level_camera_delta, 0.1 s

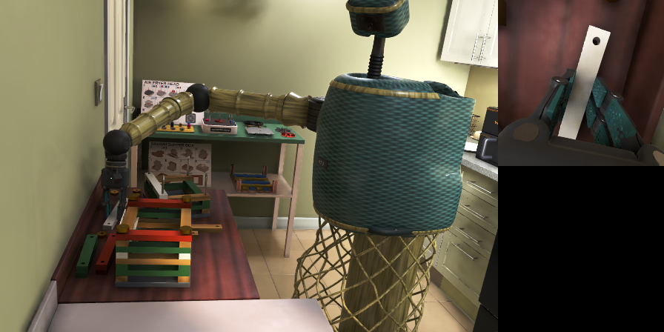R -395 601 1350, 1 98 -18, -100 0 -4, 27. Base. Camera 626, 2 29 96, 100 -9 0

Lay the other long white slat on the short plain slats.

R500493499500500500473 B500500500
